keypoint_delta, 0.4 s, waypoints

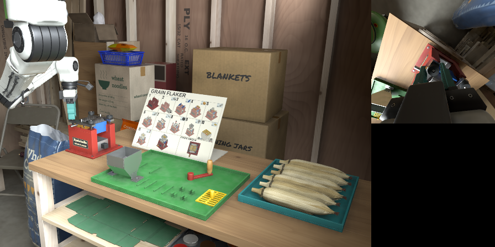R -505 379 1446, 0 100 0, -21 0 98, 36. Base. Camera 544, 0 27 96, 100 -2 0

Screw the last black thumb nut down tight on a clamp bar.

R500500500521501510479501491 B500500500
